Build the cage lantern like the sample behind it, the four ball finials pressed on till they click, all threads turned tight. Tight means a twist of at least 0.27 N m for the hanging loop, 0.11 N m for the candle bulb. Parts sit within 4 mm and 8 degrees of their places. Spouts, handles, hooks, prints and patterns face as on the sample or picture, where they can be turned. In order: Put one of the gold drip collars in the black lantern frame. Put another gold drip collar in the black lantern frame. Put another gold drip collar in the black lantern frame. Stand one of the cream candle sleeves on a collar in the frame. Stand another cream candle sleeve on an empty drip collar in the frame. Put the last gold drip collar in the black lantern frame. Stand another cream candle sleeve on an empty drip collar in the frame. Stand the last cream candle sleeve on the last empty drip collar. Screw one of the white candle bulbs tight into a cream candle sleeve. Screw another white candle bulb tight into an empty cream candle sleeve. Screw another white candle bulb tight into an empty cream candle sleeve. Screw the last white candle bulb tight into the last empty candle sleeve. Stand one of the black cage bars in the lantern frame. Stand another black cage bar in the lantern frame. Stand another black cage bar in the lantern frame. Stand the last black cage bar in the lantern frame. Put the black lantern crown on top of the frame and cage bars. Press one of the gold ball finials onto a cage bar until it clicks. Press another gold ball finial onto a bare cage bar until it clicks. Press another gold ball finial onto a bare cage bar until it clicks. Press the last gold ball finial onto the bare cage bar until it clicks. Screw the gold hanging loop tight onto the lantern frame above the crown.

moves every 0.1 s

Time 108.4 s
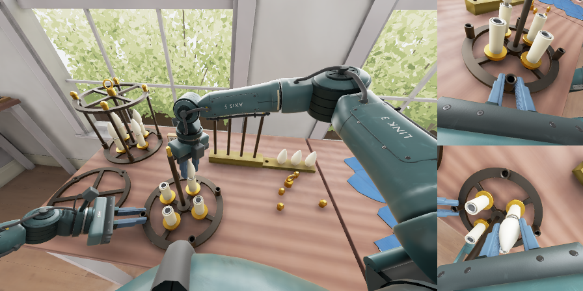C541 R479603329489599491572515567033e556535319 L446625304580550533539500408020e369557232

R500500500499555500500
R500500500499554500500e504488499
R500500500499555500500
R501500500499554500500
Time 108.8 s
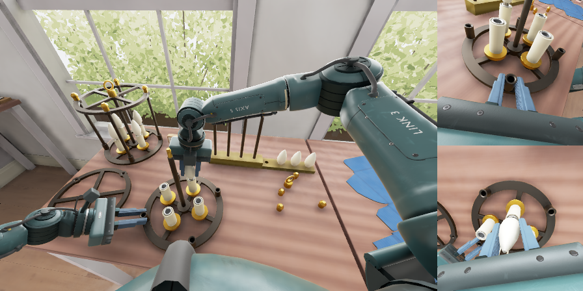C541 R479604330485599500599515505033e558532319 L446627304580550533539500408020e369558232

R501501500499555500500
R501501500499554500500e492486497
R501501500499551500500
R501500500499532500500
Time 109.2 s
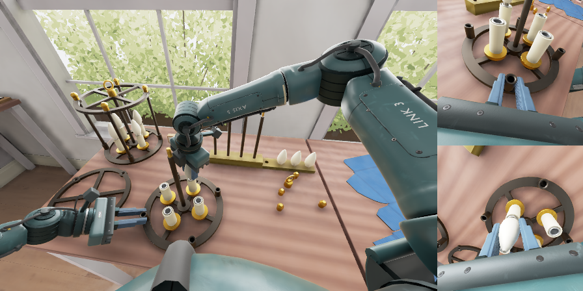C541 R479604330489599510569515429033e555526318 L446626304580550533538500408020e369557232

R501500500499512500500
hold
hold
R500500500500477500510
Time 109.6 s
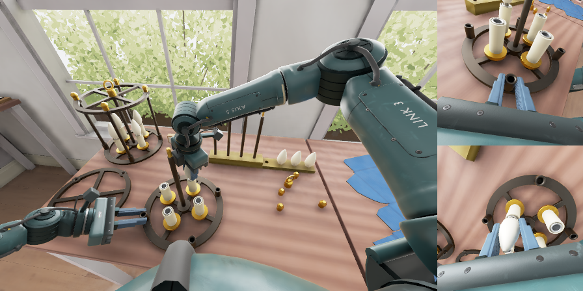C541 R479604330490599510568515428033e555525317 L446626304580550533539500408020e369557232

R500500499500455500508
R500500499500446500500
R500500499500445501500
R500500499500446501500
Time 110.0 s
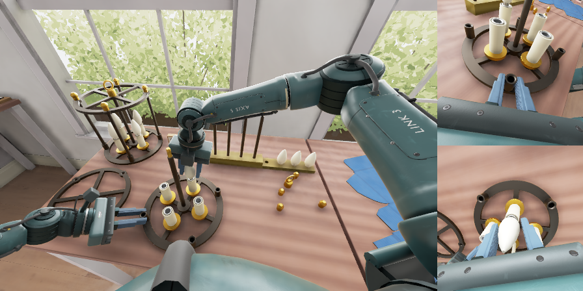C541 R479604329485599500599515497041e558531319 L446626304580550533539500408020e369557232

R499500500501446501500
R500500499501446500500
R500500499500446500500e492508501
R500500499500445500500
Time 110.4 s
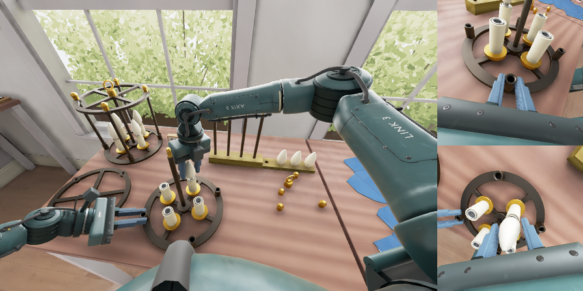C541 R479604329489599489571515569041e557535319 L446626304580550533539500408020e369557232

R500500500500445501500
R501500500501445501500
R501500500501445500500
R500500500501446500500
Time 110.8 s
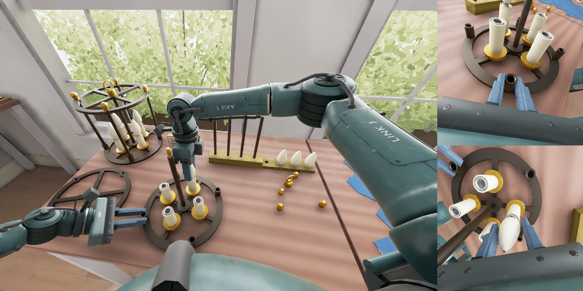C541 R480604329500599485499515599041e552538319 L446626304580550533539500408020e369557232

R500499500500449500500
R501500500500468500500
hold
hold
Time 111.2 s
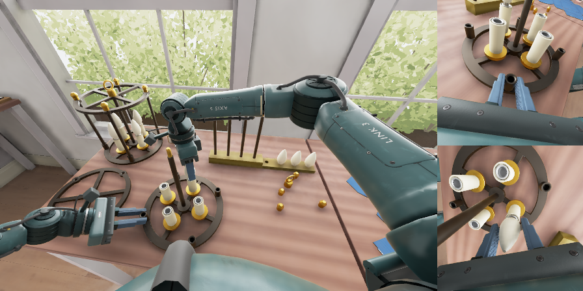C541 R480604329505599486462514591041e549539319 L446626304580550533539500408020e369557232

hold
R499500500500522500488e504496500
R499500500500545500500
R500500500500554500500
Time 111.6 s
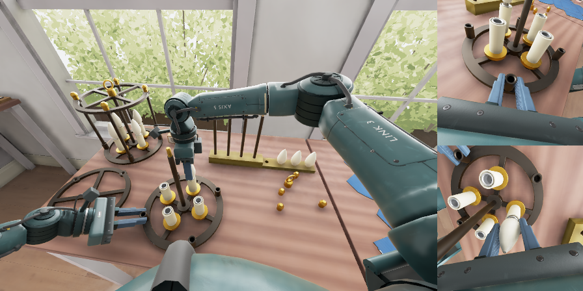C541 R480604329501599486492514599034e550538319 L446626304580550533539500408020e369557232

R500500500499554500500
R500500500499554500500
R500500500499555500500
R500500500499555500500
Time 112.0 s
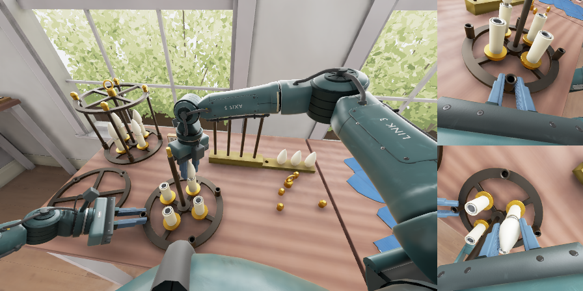C541 R479604329490599489565515574034e556536319 L446626304580550533539500408020e369557232

R500500500499554500500e506488499
R501500500499554500500
R501500500499555500500
R501500500498554500500
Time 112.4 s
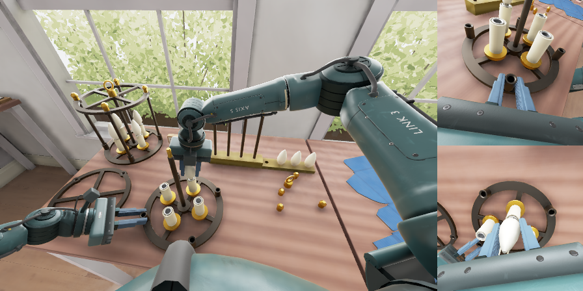C541 R479605330485599501599515494034e558532319 L446627304580550533538500408020e369558232

R501500500498554500500
R501500500499554500500
R501500500500551500500e489487497
R501500500500532500500
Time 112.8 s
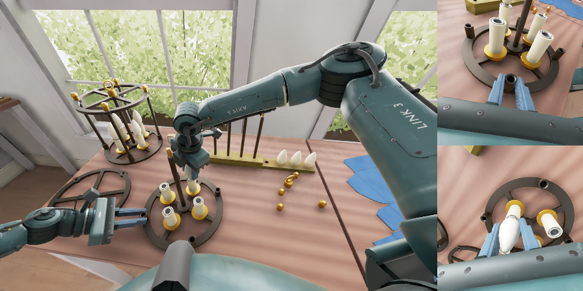C541 R479604330489599510569515429034e556526318 L446626304580550533538500408020e369557232

R500500500500512500500
hold
hold
R500500499500478500510
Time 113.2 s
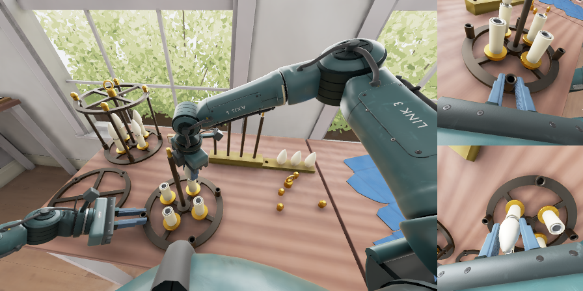C541 R479604330490599511568515428034e555526317 L446626304580550533539500408020e369557232

R500500499500455500507
R499500499500446500500
R499500499500446500500
R499500499500445501500
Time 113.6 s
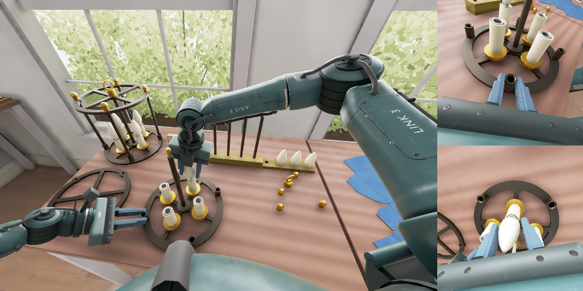C541 R479604329486599500599514497041e558531319 L446626304580550533539500408020e369557232

R500500500500445501500
R500500499500445500500
R500500499501446500500e491507501
R500500499501446501500
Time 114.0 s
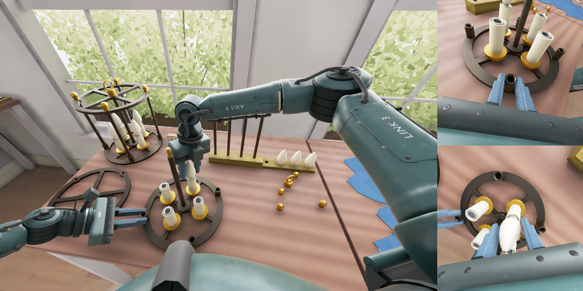C541 R479604329489599490571515569041e557535319 L446626304580550533539500408020e369557232

R501500499500446500500
R501500500500445500500
R500499500500445501500
R501500500500446501500
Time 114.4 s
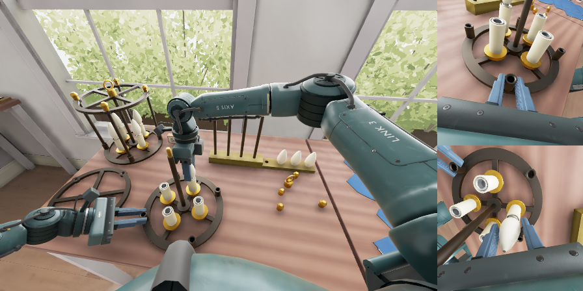C541 R480604329498599485509515598041e552539319 L446626304580550533539500408020e369557232

R500500500501449500500
R500500500501467500500
hold
hold
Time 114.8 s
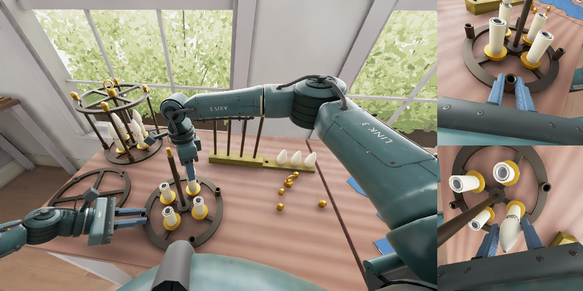C541 R480604329505599486462514591040e548539319 L446626304580550533539500408020e369557232

R500500500500500500500
R500500500
R500500500500504500488
R500500500500523500500e506495500
R500501500500543500500
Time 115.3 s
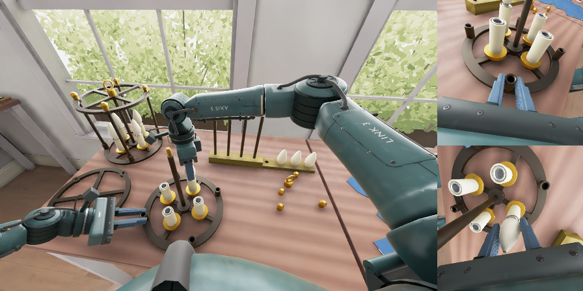C541 R480604329503599486474514596034e549539319 L446626304580550533539500408020e369557232

R500500500499552500500
R500500500499554500500
R500501500499555499500
R500501500499555499500
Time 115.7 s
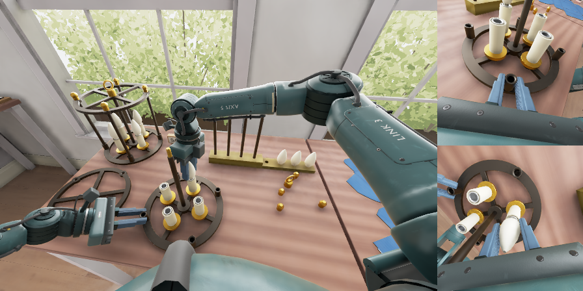C541 R479604329493599487540515590034e555537319 L446626304580550533539500408020e369557232

R501501499499554499500
R501501499499555500500
R501501499499554500500e505486498
R501501499499554500500
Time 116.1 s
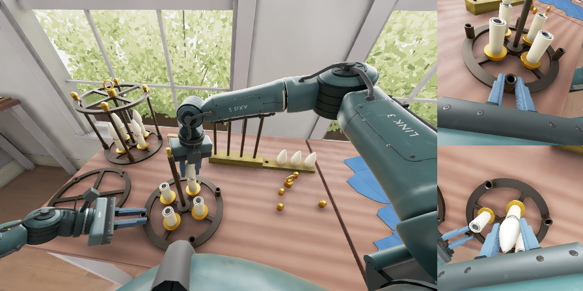C541 R479604330486599497596515524034e558532319 L446626304580550533538500408020e369557232

R500501499499554500500
R501501499499555500500
R501501499499555500500
R501501500499550500500
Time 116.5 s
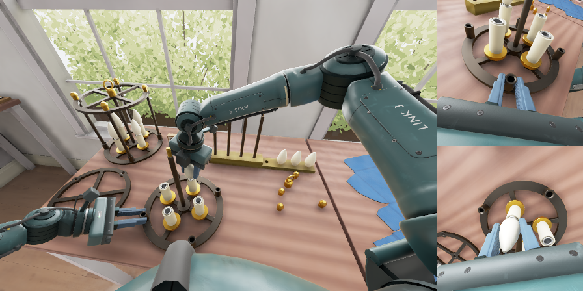C541 R479604330487599508584515448034e556527318 L446626304580550533538500408020e369557232

R500501500499532500500
R500501499499512500500
hold
hold
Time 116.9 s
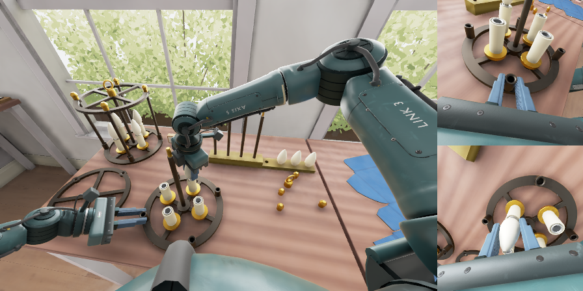C541 R479604330490599511566515426034e555525317 L446626304580550533538500408020e369557232

R499500499500478500510
R499500499500455500507
R499500499499446500500
R499500499500446500500
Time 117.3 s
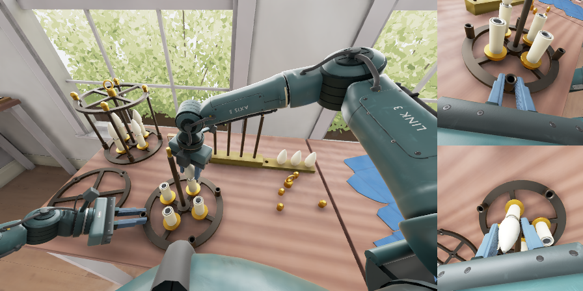C541 R479604330486599504594514468041e557529318 L446626304580550533538500408020e369557232

R499500499500445501500
R500500500500445501500e499511502
R501500500500445500500
R500500499501445501500
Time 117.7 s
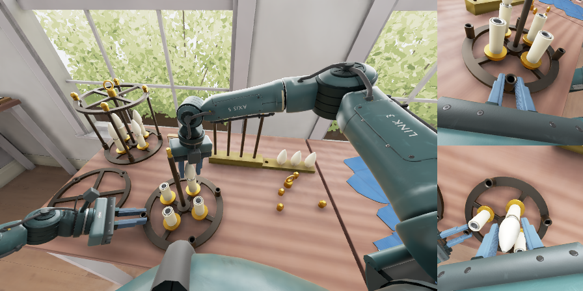C541 R479605329487599493588515545041e557534319 L446626304580550533538500408020e369557232

R500500499500446501500
R500500499500445500500
R500500500501446500500
R500500500501446501500
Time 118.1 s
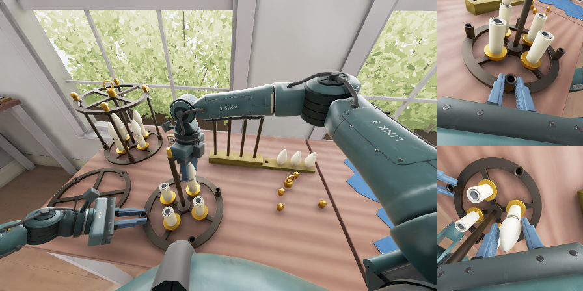C541 R479605329496599486528515595041e553538319 L446626304580550533539500408020e369557232

R501500500500446501500
R501500500500450500500e486499499
R501500500500467500500
hold
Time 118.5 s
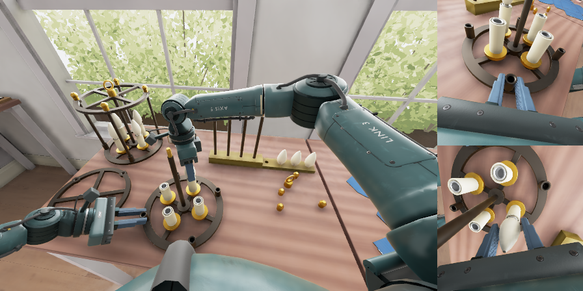C541 R480605329505599486463515592041e548539319 L446626304580550533539500408020e369557232

hold
hold
R499500500500522500488
R499500500500545500500
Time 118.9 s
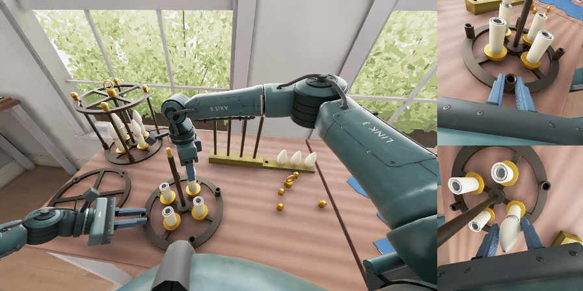C541 R480605329503599486473515595037e549539319 L446626304580550533539500408020e369557232

R500500500500554500500
R500500500500554499500
R500500500500554499500
R500500500500554500495
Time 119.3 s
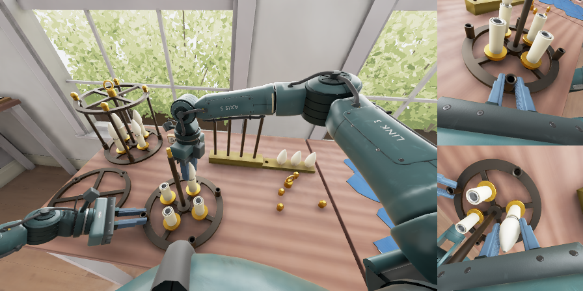C541 R479605329492599488549515586034e555537319 L446626304580550533538500408020e369557232

R500500500499555500500e510489499
R500500500499555499500
R500501500499554499500
R500501500499554500500
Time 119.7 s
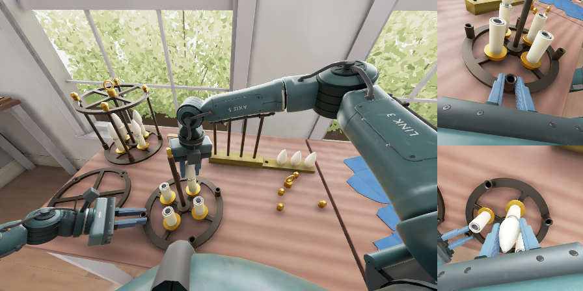C541 R479605330486599497596515524034e558533319 L446626304580550533538500408020e369557232

R500501500499554500500
R501501500499554500500
R501501500499554500500
R501501500499551500500
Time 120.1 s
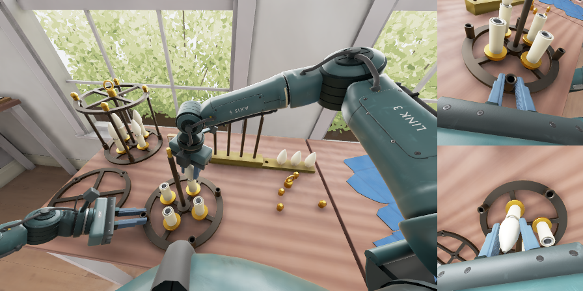C541 R479605330487599508584515448034e557528318 L446626304580550533538500408020e369557232

R501501500499533500500
hold
R500501500500502500500
hold
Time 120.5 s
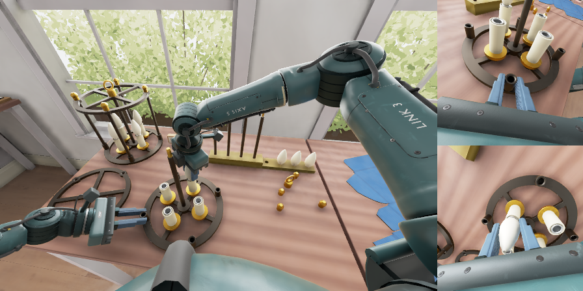C541 R479605330490599511566515426034e555526318 L446626304580550533538500408020e369557232

hold
R500501499500478500510
R499501499500455500507e508506501
R499500500500446500500
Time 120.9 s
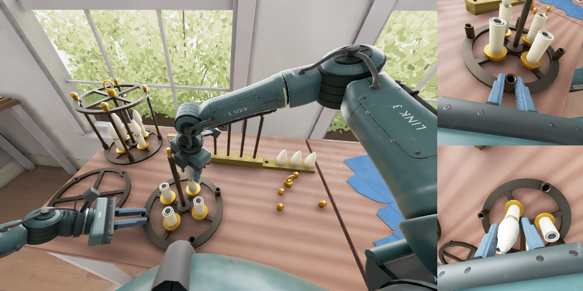C541 R479605329487599507585515450041e556527318 L446626304580550533539500408020e369557232

R499498500500446500500
R500499499500446500500
R500500499500446501500
R499500499500446501500
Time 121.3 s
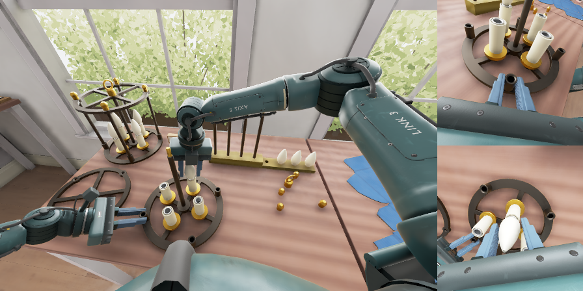C541 R479604329486599496595515527041e558533319 L446626304580550533539500408020e369557232

R500500499500446500500
R500500499501445500500
R500500500501446501500
R501500500500445501500
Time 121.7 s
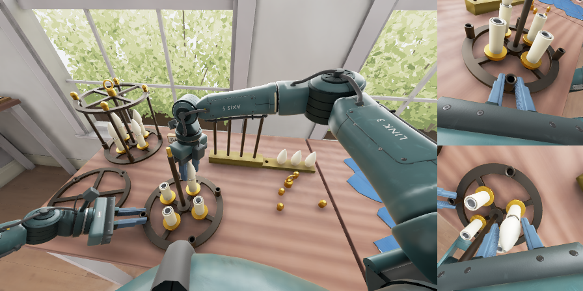C541 R479604329493599487547515587041e555537319 L446626304580550533539500408020e369557232

R501500500500446500500e485503500
R500500500500446500500
R500500500501449500500
R500501500500467500500
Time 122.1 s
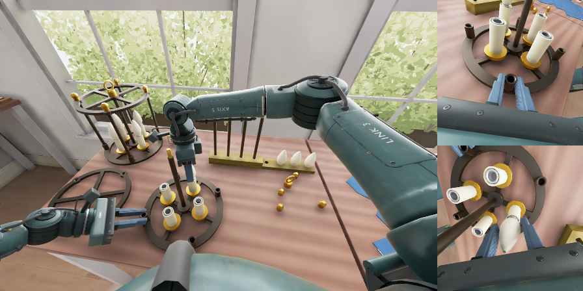C541 R480605329504599486472515595041e549540319 L446627304580550533539500408020e369558232

hold
R501500500500498500500
hold
hold
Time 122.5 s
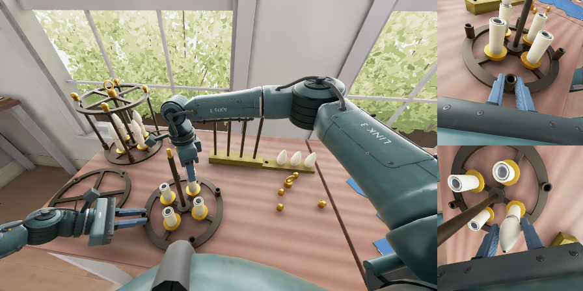C541 R480605329505599486462515591041e548540319 L446627304580550533539500408020e369558232

R499500500500523500488
R499500500500545500500
R500500500500554500500
R500500500500554500500e514492500
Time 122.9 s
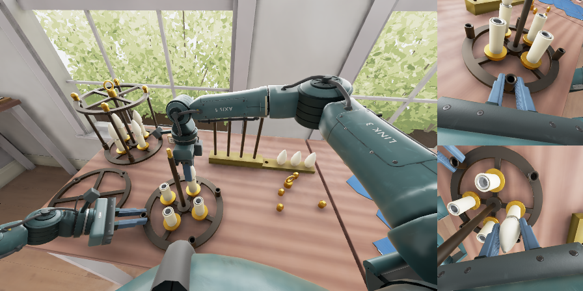C541 R479605329499599485502515599034e552539319 L446627304580550533539500408020e369558232

R500500500500554500500
R500500500499554500500
R500500500499554500500
R500500499499554500500
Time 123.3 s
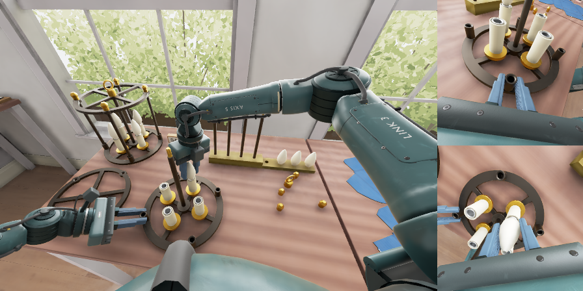C541 R479605329489599490573515567034e557535319 L446626304580550533538500408020e369557232

R500500499499555500500
R500500499499554500500
R500500499499554500500
R501500499499554500500e494484497
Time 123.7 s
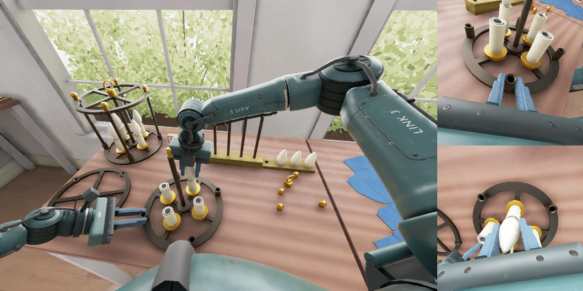C541 R479605330485599503598515484034e558531318 L446626304580550533538500408020e369557232

R501500500499554500500
R501500500499550500500
R500500500499532500500
hold
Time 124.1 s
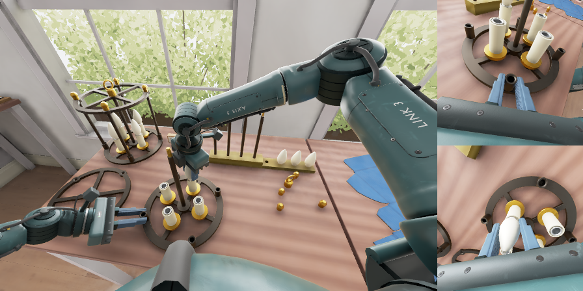C541 R479605330490599511567515427034e554525317 L446626304580550533538500408020e369557232

hold
R500500499500500500500
hold
hold
R499500499500478500510
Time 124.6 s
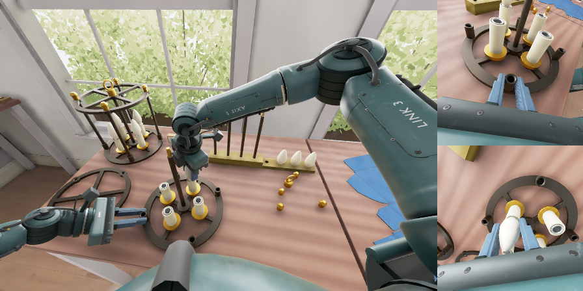C541 R479605330490599510568515428033e554525317 L446626304580550533538500408020e369557232

R499500499500455500507
R500500499500446500500
R500500499500445500500
R499500499500446501500
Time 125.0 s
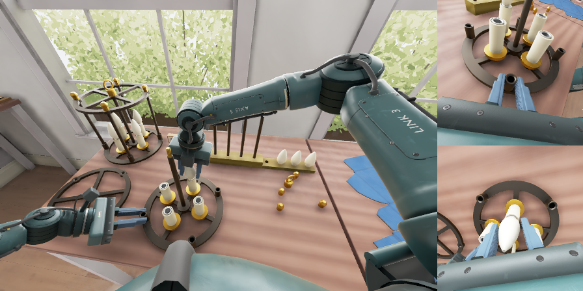C541 R479605329486599500599514497040e558530318 L446626304580550533538500408020e369557232

R499500500500446501500
R500500499500445500500
R500500499501446500500e493507501
R500500499501446501500
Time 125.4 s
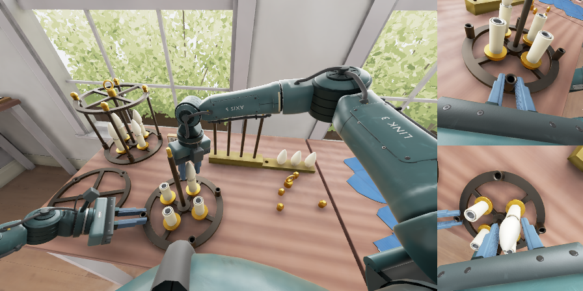C541 R479605329489599490571515569040e557536319 L446626304580550533539500408020e369557232

R500500500500446501500
R501500500500445500500
R500500500501445500500
R501500500501446500500
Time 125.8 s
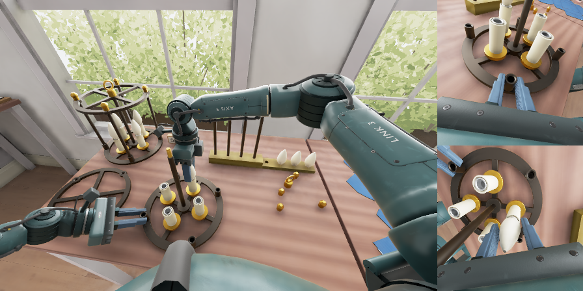C541 R480605329498599486509515599040e552539319 L446626304580550533539500408020e369557232

R501500500500450500500
R500500500500468500500
R500500500500488500500
hold
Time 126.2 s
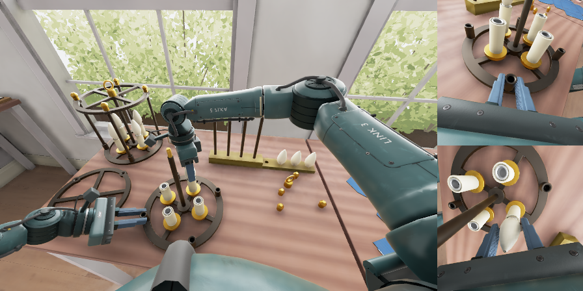C541 R480605329505599486462515591040e548540319 L446626304580550533539500408020e369557232

R500500500
R500500500500504500488
R500500500500523500500
R500500500500543500500e509496501
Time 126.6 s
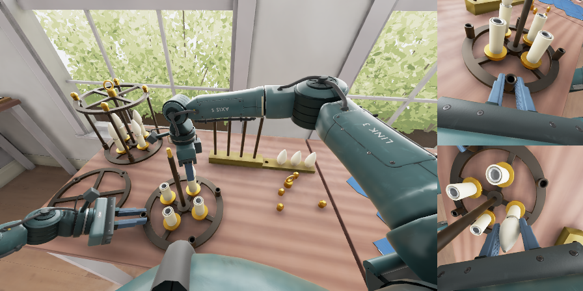C541 R480605329502599486483515597033e549540319 L446626304580550533539500408020e369557232

R499500500500552500500
R499500500500554500500
R500500500499555500500
R500500500499552500500
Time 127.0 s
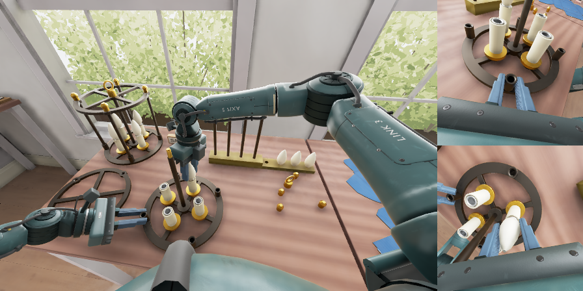C541 R479605329492599488549514586034e555538319 L446627304580550533539500408020e369558232

R500500500500487500500 L500500500500500500500
hold
hold
hold
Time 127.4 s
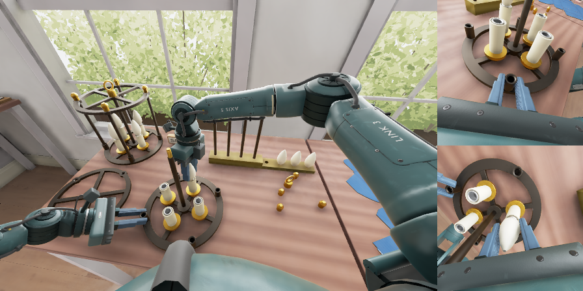C541 R479605329494599487539514591034e554538319 L446627304580550533538500408020e369558232

hold
R499501500499518500500
R499501500499534500500
R499501500499526500500
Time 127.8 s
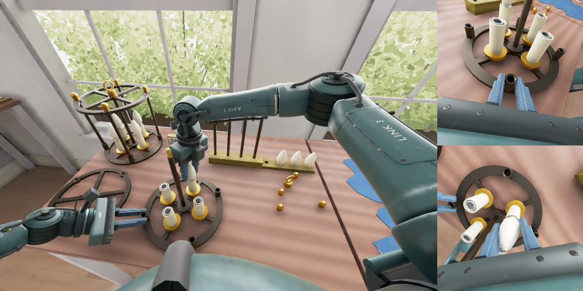C541 R479605329491599489559514579034e555538319 L446627304580550533538500408020e369558232

R499501500499510500500
hold
hold
R499501500499505500500
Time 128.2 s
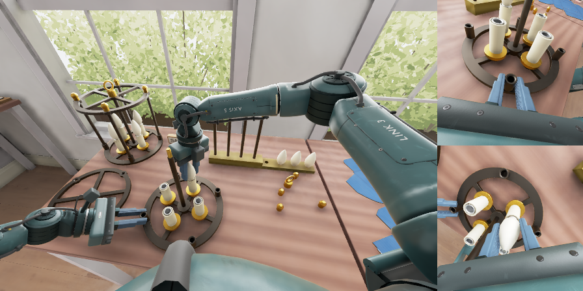C541 R479605329490599489566514574034e556538319 L446627304580550533538500408020e369558232

R499501500499509500500
hold
R500501499499503501500
hold
